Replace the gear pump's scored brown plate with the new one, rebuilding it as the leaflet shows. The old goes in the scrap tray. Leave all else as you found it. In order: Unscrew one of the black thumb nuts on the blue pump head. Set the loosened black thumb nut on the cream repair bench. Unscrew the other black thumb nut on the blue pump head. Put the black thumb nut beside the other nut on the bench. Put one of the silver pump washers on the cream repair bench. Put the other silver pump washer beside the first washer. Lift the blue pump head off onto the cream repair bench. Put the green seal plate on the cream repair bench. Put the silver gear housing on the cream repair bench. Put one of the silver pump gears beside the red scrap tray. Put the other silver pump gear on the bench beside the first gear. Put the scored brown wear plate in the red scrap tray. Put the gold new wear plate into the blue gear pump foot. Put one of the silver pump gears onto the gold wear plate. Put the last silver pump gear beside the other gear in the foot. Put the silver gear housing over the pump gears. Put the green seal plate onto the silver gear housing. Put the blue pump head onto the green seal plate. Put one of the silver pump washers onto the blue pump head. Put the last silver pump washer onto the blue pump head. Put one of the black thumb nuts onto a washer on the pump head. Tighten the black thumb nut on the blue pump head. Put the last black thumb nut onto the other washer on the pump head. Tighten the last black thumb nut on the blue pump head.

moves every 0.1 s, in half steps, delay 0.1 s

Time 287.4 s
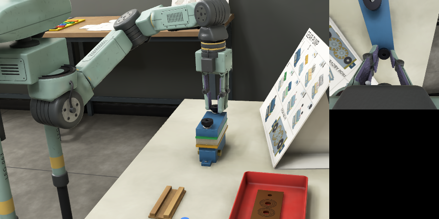C520 R528607553500600500412500548028e472564621

R500500500500546500500
R500500500500588500490
R501500498500610500500e528552506
R501500498500612500500e523542502
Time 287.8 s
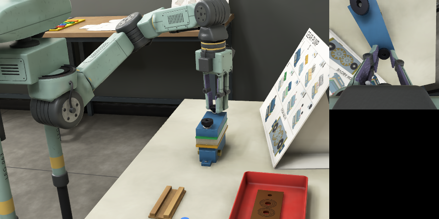C520 R528607553500600500439500580028e475571621

R500500500500612500500e509516502
R500500500500614500500e503504500
R500500500500616500500e500498500
R500500500500614500500e503504500
